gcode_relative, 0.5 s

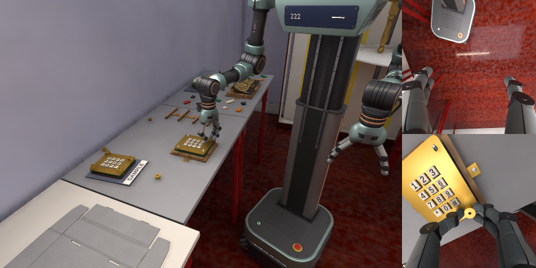R 368 -279 54, 1 0 -100, -98 18 -1, 15, tips 0 -17 147, 12 15 147, -12 15 147. L 263 250 115, 0 0 -100, -21 98 0, 126, tips 0 75 145, 12 -74 147, -12 -74 147. Base. Camera 1011 319 621, -60 -60 -53, -68 73 -6

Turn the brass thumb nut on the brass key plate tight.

T1 G91 G1 X0.4 Y-0.3 Z-1.6 A0.1 B0.2 C-9.7 S0.0
T1 M100 (thumb) 0.0 12.2 -4.7
T1 M100 (index) 0.0 -5.2 -2.9
T1 M100 (middle) 0.0 -4.6 -2.6
